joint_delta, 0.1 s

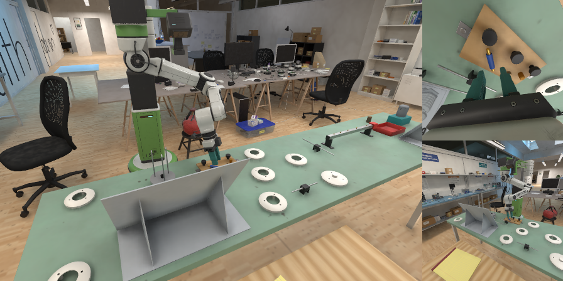R joints -98 70 105 104 -52 -75 -70, 662 312 57, 15 22 -96, -83 55 0, 34. Torso joints 508. Base. Camera 1509 46 616, -86 24 -45, 27 96 0

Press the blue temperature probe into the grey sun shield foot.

R483502530580618498411500 B500500500
